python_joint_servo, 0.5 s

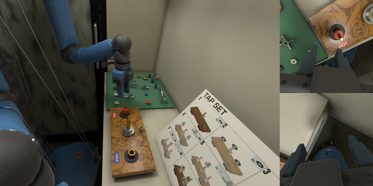R joints 43 -5 121 0 -102 0, 344 -463 133, 18 -16 -97, -68 -73 -1, 94. L joints -28 4 115 0 -112 -1, 412 34 141, 8 -5 -100, -49 -87 0, 40. Torso joints 792. Base. Camera 433 -507 511, 8 83 -56, 99 -2 11
right.servo_j([0.758, -0.087, 2.117, 0.008, -1.781, -0.008])
right.gripper.move(0.094)
left.servo_j([-0.497, 0.062, 2.000, 0.006, -1.963, -0.016])
left.gripper.move(0.040)
torso.move(0.792)
base.move(0.000, 0.000, 0.000)

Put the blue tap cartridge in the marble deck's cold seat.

right.servo_j([0.757, -0.086, 2.116, 0.007, -1.780, -0.007])
left.servo_j([-0.173, 0.041, 1.993, 0.007, -1.968, -0.129])
